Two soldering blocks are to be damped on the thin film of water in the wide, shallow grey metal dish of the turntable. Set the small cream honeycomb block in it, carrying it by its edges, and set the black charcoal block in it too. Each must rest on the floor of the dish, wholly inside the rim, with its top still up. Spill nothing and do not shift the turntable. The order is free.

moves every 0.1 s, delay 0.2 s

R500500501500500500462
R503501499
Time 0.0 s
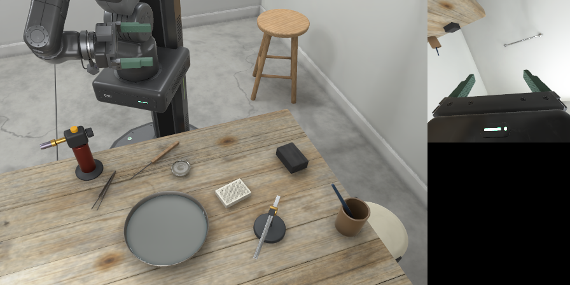C546 R462614447599507516486480597110e424528480

R508504497499500500500
R516508493496500502500
R525513489491501504500
R530515487484501506500
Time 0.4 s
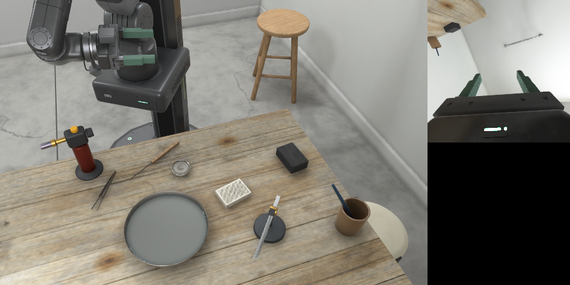C546 R464615446599507516486482597072e424529479

R532516487477501509500
R532516487473499512500
R531515487472498513500
R530514487472497513500
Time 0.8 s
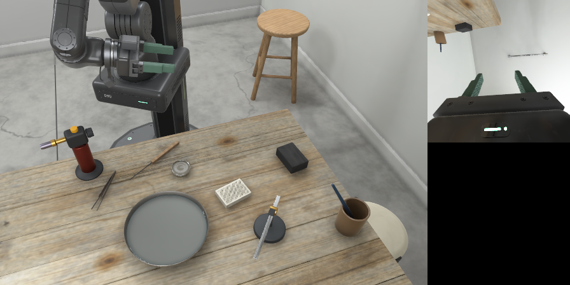C546 R475621441598518512487502599072e429528479

R530514487472496514500
R530514486473495515500
R530513486474493515500
R529513487474491515500
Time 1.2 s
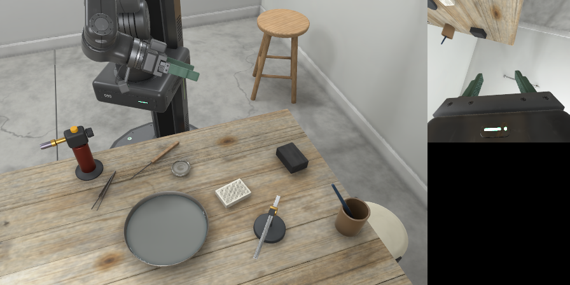C546 R490629435590543504477541588072e436526486

R530514487475490516500
R530514487476489517500
R530513487477488517500
R529513487478487517500
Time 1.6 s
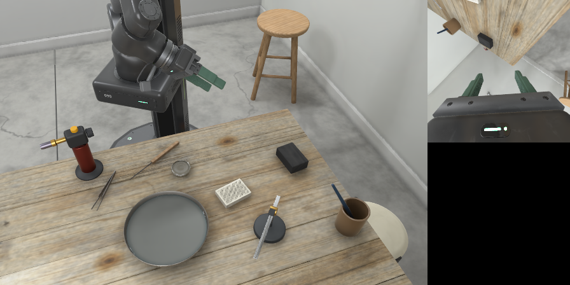C546 R502634430580560497457561567072e441526490

R529514487479486517500
R529514487480485518500
R530514487482485519500
R530514487483484519500
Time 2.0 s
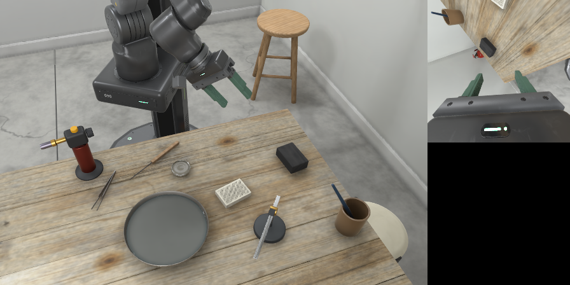C546 R516641423562578488428562530072e449527489

R530514487484483519500
R529515487486482519500
R528515487487481520500
R528516486488481521500
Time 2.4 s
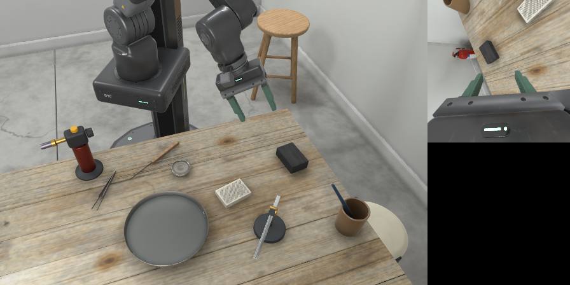C546 R528646418545588481411546501072e463531485

R528518486489481521500
R527520486492483518500
R526521486495487513500
R519519488497493507500
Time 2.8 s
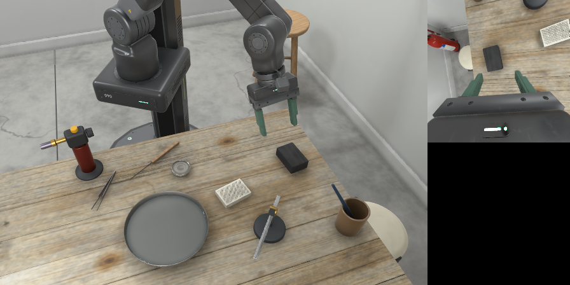C546 R543655412520595474407510465072e480539479

R511515492498497503500
R504508496
R501503499500500500500
hold
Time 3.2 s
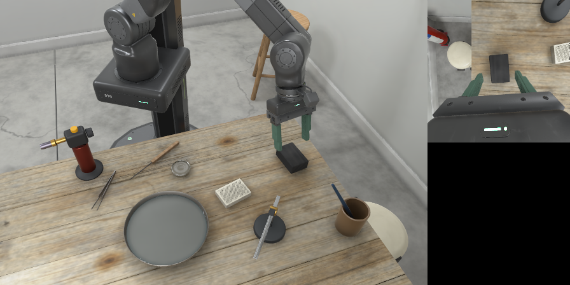C546 R550662407513595472410500456072e491548474

hold
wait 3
R498498501
hold
hold
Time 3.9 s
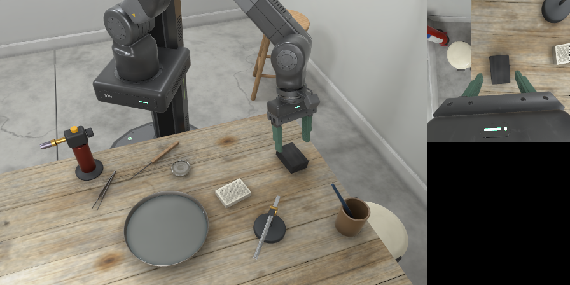C546 R550663407513595473410500456072e492548474

hold
R499503498
R500508496
R501513494
R501514493
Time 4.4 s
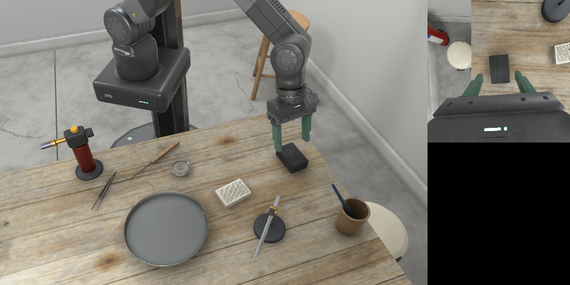C546 R550663407513595472410500456072e492548473

R501513495
R501511497
R500509498
R500507498
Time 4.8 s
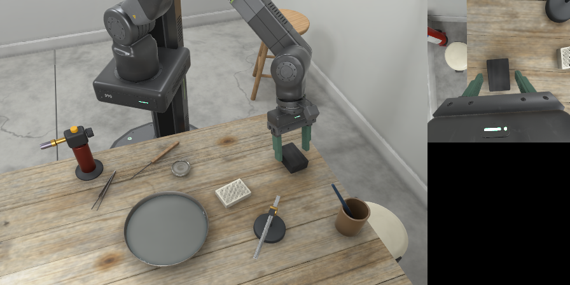C546 R551669404513595473410500456072e495552470

R500503499
hold
hold
R499499501500500500474
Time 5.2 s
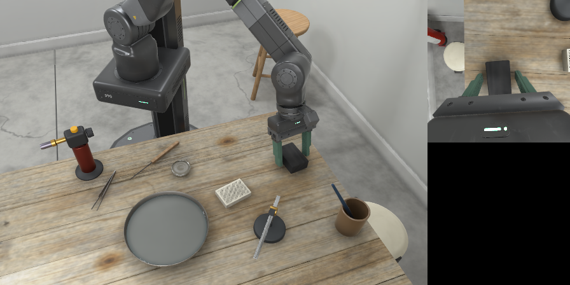C546 R551672403513595473410500456072e497554469

hold
hold
hold
hold
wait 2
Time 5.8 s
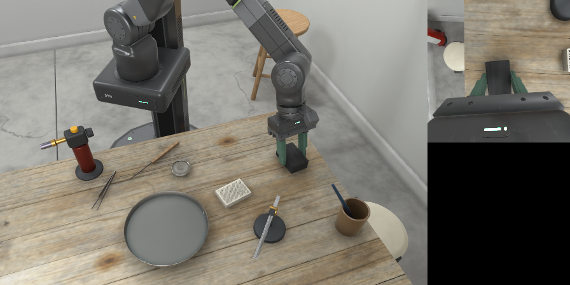C546 R551672403513595473410500456050e497554469

R499500500500500500496
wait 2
R499494500
R498488499
R493480496
R485475493
R473475487
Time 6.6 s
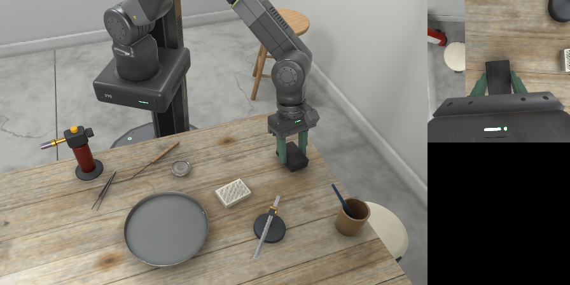C546 R551670403513595473410499456049e496553470

R464477480
R457481476
R455484475500501500500
R454488475
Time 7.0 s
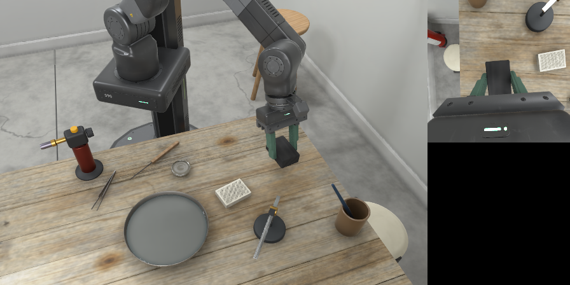C546 R543661399513595473410500456049e487547469

R454490475
R453492475500501500500
R453493475
R453495475
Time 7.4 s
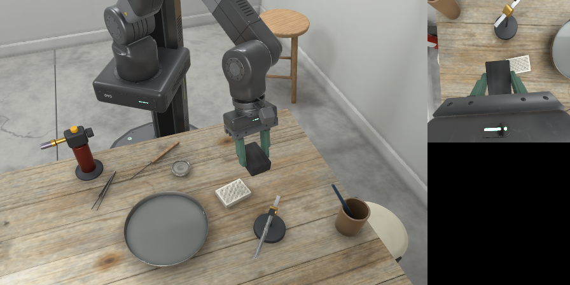C546 R521655386513595473410500457049e476543466

R453496474
R453498474500501501500
R453500475
R453502475499501500500
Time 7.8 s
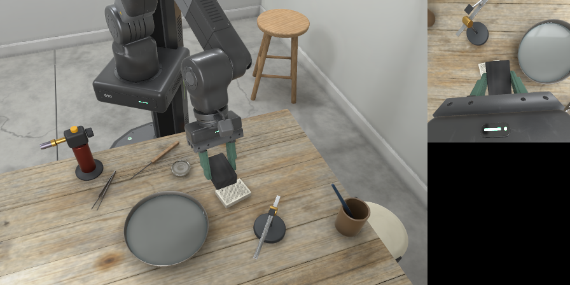C546 R502653375513595473409501457049e467542461

R454504476499501500500
R460507479
R468509483
R478511489
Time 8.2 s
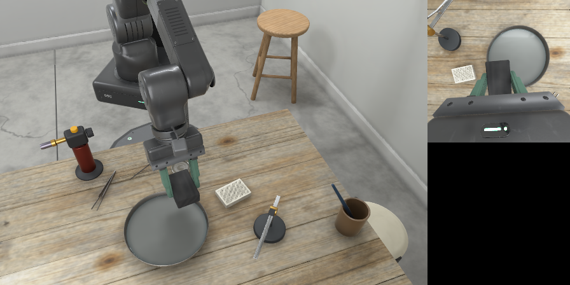C546 R482654364513595473409500459049e459543453

R488510495
R495505499
hold
hold
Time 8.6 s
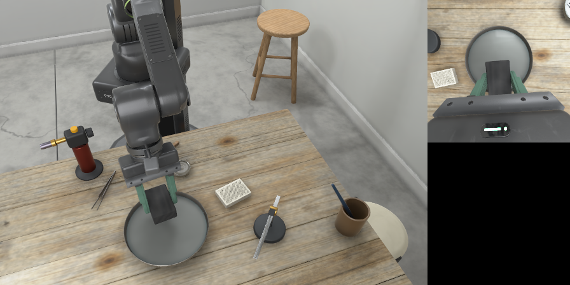C546 R472658358512595472409500459049e456546448

R500499501
hold
hold
hold
R500499502
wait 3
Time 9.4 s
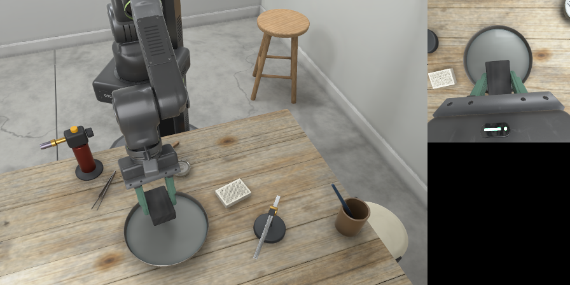C546 R472659358512595472409500459049e456547447

R499504501
R499510502
R499512502
R499510502
R499508501
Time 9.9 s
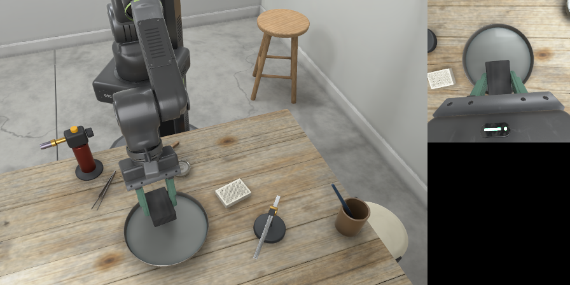C546 R472662358512595472409500459049e456547446

R499506501
hold
R500500501
hold
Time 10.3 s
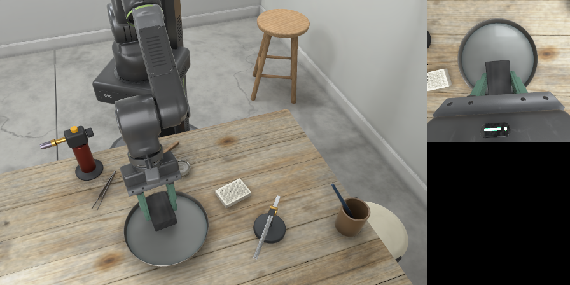C546 R471666358512595472409500459049e457549445

hold
R499500501500501499513
hold
R499500501500500500500
hold
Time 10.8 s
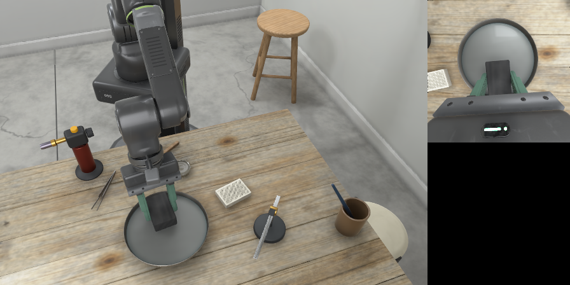C546 R471666358513595472408500460049e457549445

hold
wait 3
R500494501
R500488501
R500482502
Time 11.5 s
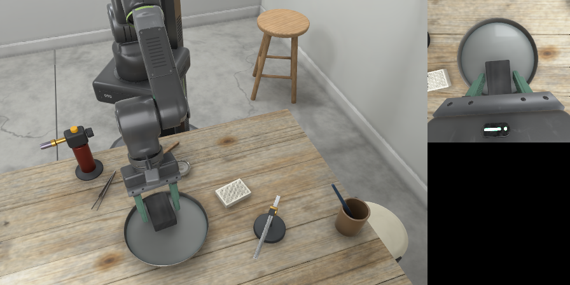C546 R471666358512595472409500459062e457549444

R502479503500500500532
R509479506
R517482511500499500500
R528488517500497500500
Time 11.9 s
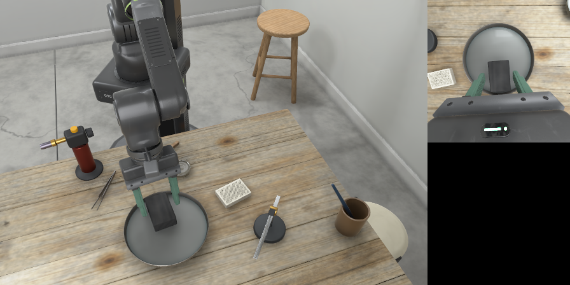C546 R472660359512595472409500459062e456546448

R537494522499496499500
R542501525499495499500
R543506526499495500500
R543511524499495500500
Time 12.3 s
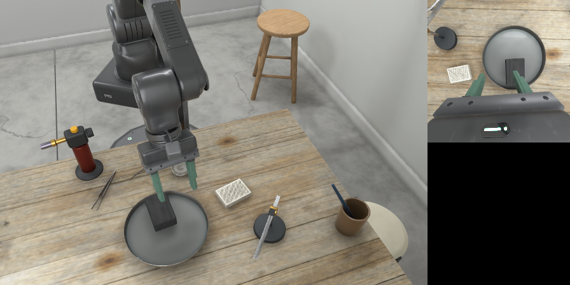C546 R483654365514595472410500456062e460543454

R541515523500495499500
R535517519500496499500
R527517514500497499500
R518515508
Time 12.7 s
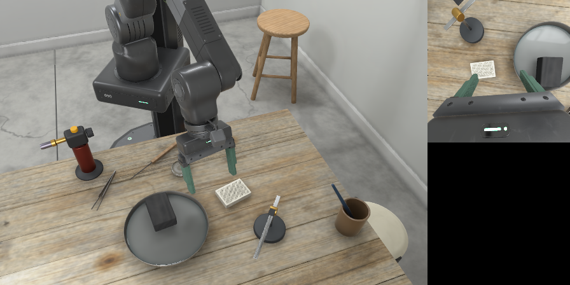C546 R502659375516595472414500450094e468544458

R510511503
R503506501
hold
hold
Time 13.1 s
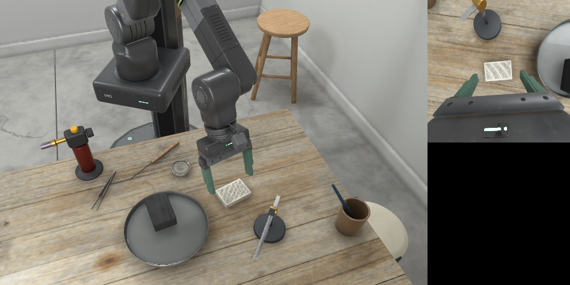C546 R511666379517595473415500448094e474547457

R500499501
hold
R500502500499500500500
R500506499
R501510498
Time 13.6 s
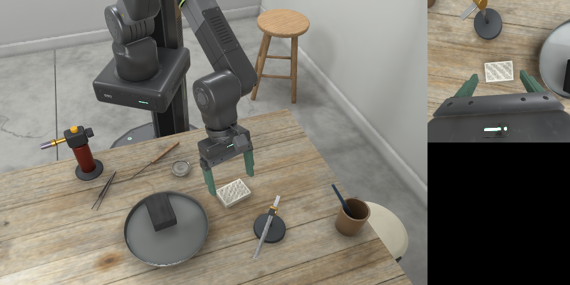C546 R511666379517595473415500448094e474547457

R502511497
R502510497
R501509498
R500507500
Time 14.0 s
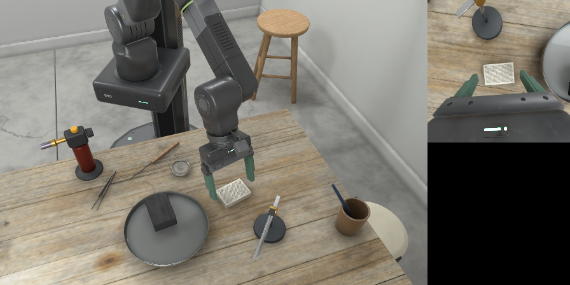C546 R512670378517595472415500448094e476549455

hold
hold
hold
R500499500500499500475
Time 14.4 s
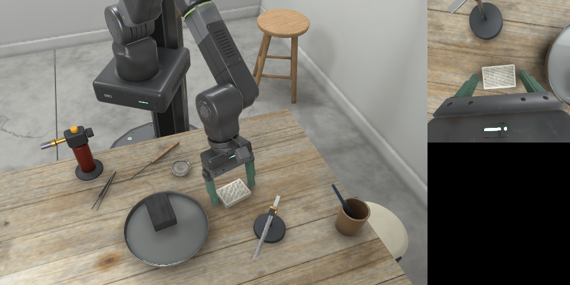C546 R512673377517595472415500448094e477551453

hold
R499499501
hold
hold
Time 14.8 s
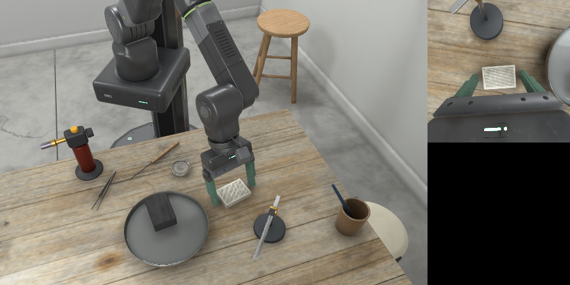C546 R512673377517595473415500447094e477551453

hold
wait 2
R499499501499500500497
hold
hold
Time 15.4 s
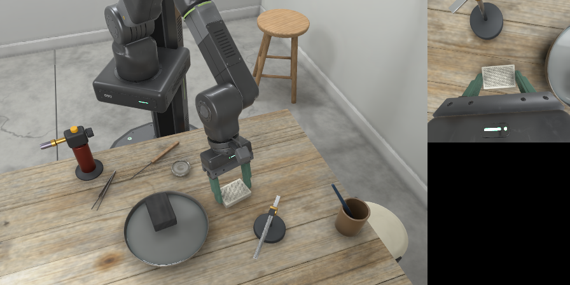C546 R512673377517595473415500447072e477551453

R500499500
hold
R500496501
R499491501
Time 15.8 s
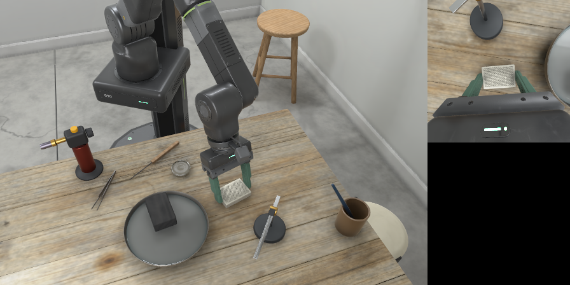C546 R512673377517594472415500447071e477551453

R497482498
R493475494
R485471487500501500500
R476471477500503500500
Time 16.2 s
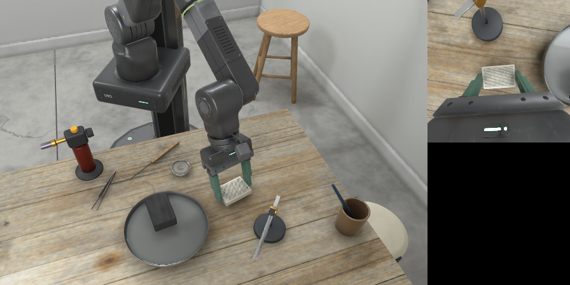C546 R512670377517594472415499447071e476549454

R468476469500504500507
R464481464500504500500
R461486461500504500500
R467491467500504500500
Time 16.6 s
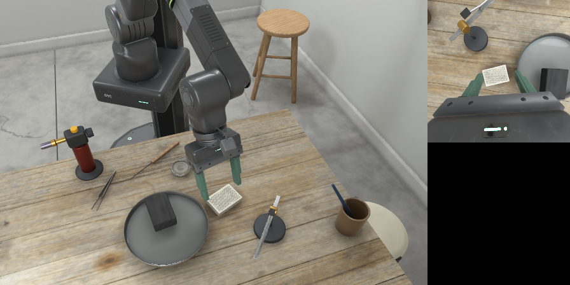C546 R503658367516594471414500450068e469547454

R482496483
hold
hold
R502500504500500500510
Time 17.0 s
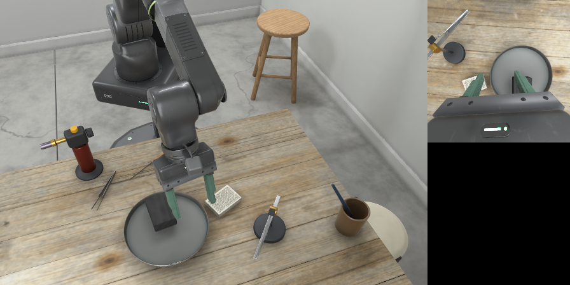C546 R491655354515595471411500454069e464549447

R505502508500499500500
R511504515500495500500
R516506520501492501500
R520507525501490501500
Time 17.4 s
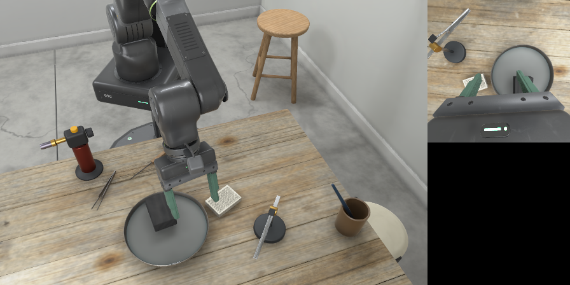C546 R492655356515595471412500453079e464549448

R522509528501488501500
R521508527501489501500
R518508522501491500500
R512508515501494500500
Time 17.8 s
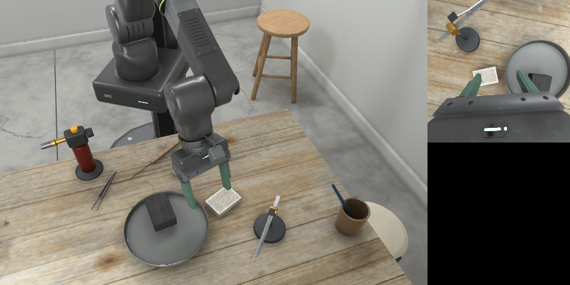C546 R500658365518595475419499441079e467547452

R507506509
R503504504
R500501502
hold
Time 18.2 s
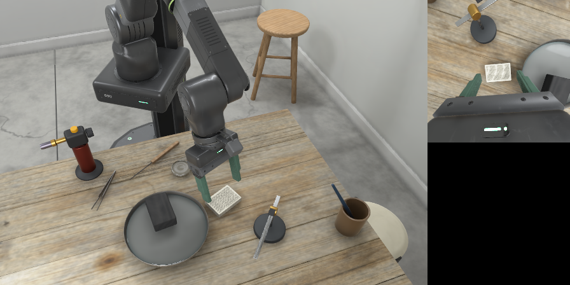C546 R506662372519596478425500434079e470547453

hold
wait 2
R500504500
R500510499
R500515499500499500500
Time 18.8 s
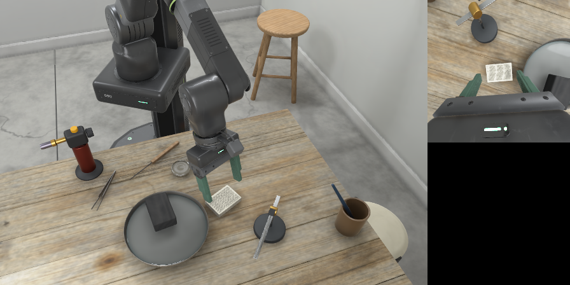C546 R506663372519596478425500434079e470548453

R500516499
R501514500
R500511501
R500508500
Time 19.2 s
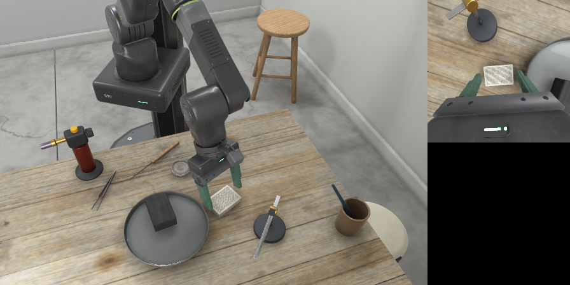C546 R506669371519596478425500433079e472551450

R500506500
R500504501
hold
hold
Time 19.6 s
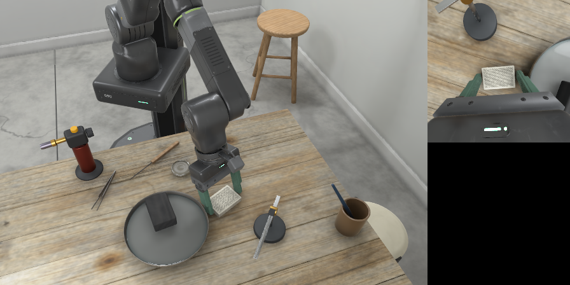C546 R507673371519596478425500433079e474553448

hold
R499498500500500500489
hold
R499499501
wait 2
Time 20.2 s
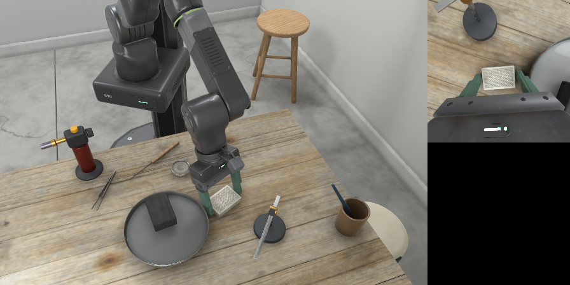C546 R506673371519596478425500433079e474553448

R500499501
hold
R500499501500500500496
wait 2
R501494502
R503488503
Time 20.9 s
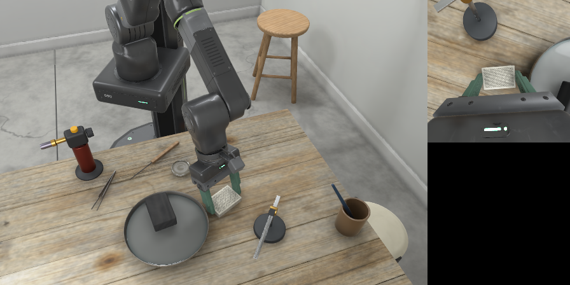C546 R507673371519596478425500433071e474553448

R502479502
R498472498
R489469490500503499500
R480471480500506499500
